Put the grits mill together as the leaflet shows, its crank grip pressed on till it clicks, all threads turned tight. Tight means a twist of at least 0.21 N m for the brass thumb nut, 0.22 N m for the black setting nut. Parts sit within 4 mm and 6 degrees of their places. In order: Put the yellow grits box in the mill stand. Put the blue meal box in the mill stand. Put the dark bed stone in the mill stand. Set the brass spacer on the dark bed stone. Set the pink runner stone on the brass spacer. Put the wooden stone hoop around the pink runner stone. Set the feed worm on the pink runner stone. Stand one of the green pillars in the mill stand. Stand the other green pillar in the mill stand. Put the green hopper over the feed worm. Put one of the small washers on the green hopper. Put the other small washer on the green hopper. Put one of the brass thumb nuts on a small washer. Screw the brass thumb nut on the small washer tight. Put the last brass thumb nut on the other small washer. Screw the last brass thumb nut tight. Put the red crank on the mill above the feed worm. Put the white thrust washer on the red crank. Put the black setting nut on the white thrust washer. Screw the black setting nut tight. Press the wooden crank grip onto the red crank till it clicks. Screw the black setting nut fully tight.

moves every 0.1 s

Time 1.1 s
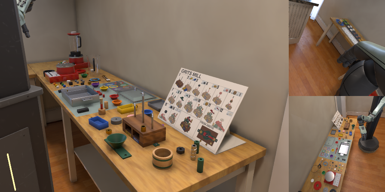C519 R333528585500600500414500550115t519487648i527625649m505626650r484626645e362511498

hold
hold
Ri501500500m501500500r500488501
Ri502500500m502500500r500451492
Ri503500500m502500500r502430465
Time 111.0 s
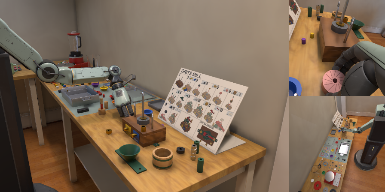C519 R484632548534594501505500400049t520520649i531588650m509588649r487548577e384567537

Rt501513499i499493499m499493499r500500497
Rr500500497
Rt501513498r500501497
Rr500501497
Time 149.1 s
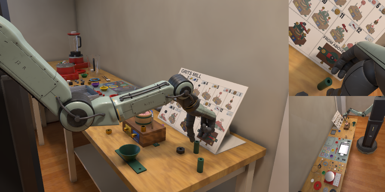C519 R554619469499600500584501554035t519529649i531583650m509583650r487548580e450571422

R500517505
R500514502
R500512500
R500508499
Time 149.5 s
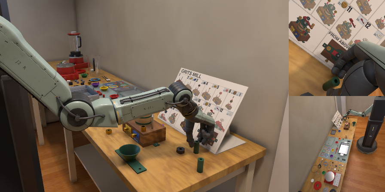C519 R554625470500600500584500554035t519529649i531583650m509583650r487548580e450572422

hold
hold
Rt500502500i500498500m500499500
Rt500505500i500495500m500495500
Rt500505500i500495500
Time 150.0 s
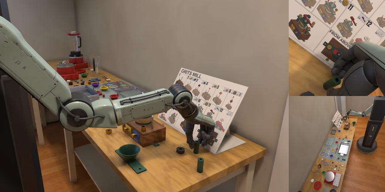C519 R554626470500600500584500554031t519531649i531581650m509582650r487548580e450572422

Rt500505500i500495500m500495500
Rt500504500i500495500m500495500
Rt500504500i500495500m500495500
Rt500504500i500494500m500495500
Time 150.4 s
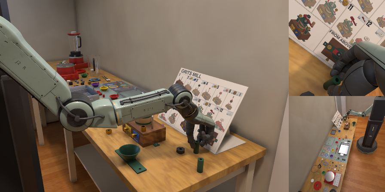C519 R554626470500600500584500554019t519537649i531574650m508575650r487548580e449572422

Rt500504500i500494500m500495500
Rt500499500i500499500m500495500
Rm500495500
R499500500499500500500t501506499i499496499m500499500
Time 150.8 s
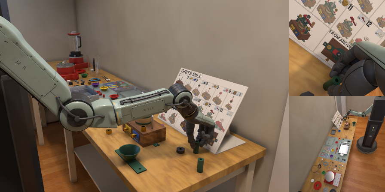C519 R554626470500600500584500554016t519536649i531572651m509570650r487548580e450572422

Rt501512497i499493498m499499498r500500497
Rt501511498i499494499m499500499r500500496
Rt501510497i499494498m500498498
Ri499493498m500497499r500500497
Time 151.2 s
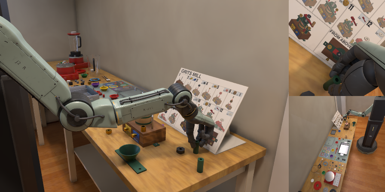C519 R553626470500600499584500554013t519539649i531572651m508570649r487548576e449572423

Rr500500497
Rr500500497
R500498501t502510498r500501497
R500489502r500501497
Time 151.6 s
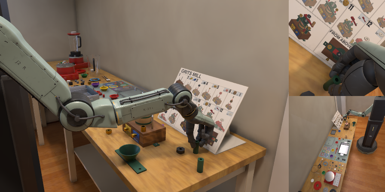C519 R553626470500600499584501554013t519539648i531571651m508570649r487549572e449572423

R499477505
R494468514500498500500i498492497r500501497
R489463523500496500500
R485461529500495500500t502511497r500501498
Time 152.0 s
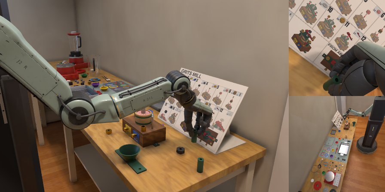C519 R551613476500600499583500557013t519539649i531571650m508570649r487550569e450571425

R484462532500495500500t502513496i499491497m500497498r500502499
R481464533500495501500m500496498
R478466533500495501500t502513496
R473470533500495500500
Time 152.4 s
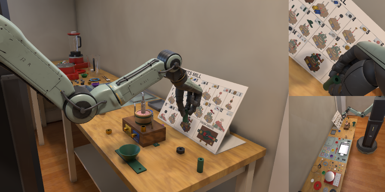C519 R543598490501600499578500563012t519540648i532571650m508570649r487552568e449569432

R469473533500495500500
R466476532500494501500
R464479532500494501500
R463481531500495501500
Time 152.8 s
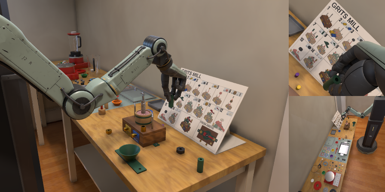C519 R528587504501600499573500569012t518540648i532571650m508570649r487552568e445569438

R461482530500495501500
R459486528500495501500
R457492526500495500500
R455501521500495500500t503513497i497490497m500497499
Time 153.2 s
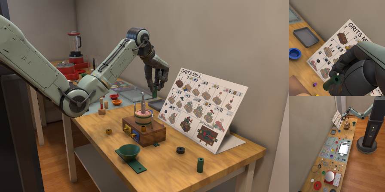C519 R510581517501600499567500574012t518540648i532571650m508570649r487552568e439571444

R455508516500494501500
R460512512500495501500
R467512509501496501500
R478512505
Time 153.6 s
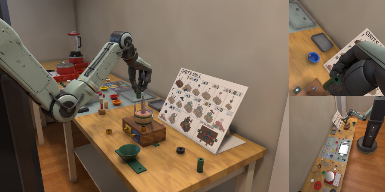C519 R492585522501600500562500579012t519540649i531572651m508570649r487552568e429576443

R488512503500499500500
R495508501
hold
hold
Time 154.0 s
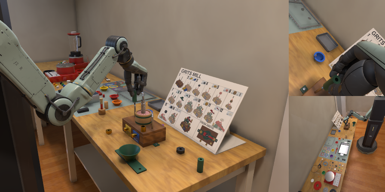C519 R489589523501600499561500579012t519540649i531572651m508570649r487552568e426577441

hold
R501500500501500501500
R502502499504499502500
R502504499505499502500
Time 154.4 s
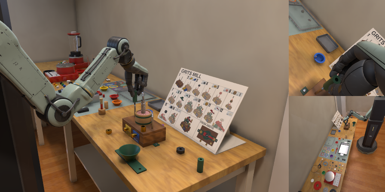C519 R489590523499600503561498580012t519540649i531572651m508570649r487552568e426578441

R501506499
R500506500
R499505500
R499504500
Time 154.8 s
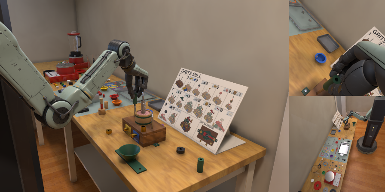C519 R489592523498600504560498580012t519540649i531572651m508570649r487552568e426579439

hold
hold
hold
R500509500
R500519500
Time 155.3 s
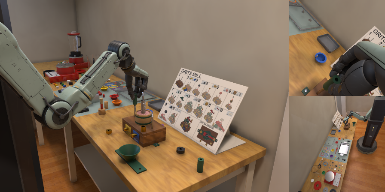C519 R489594523498600504560497580012t519540649i531572651m508570649r487552568e425579438

R500525499
R500526499
R500524500i498488496m500498499
R500519500
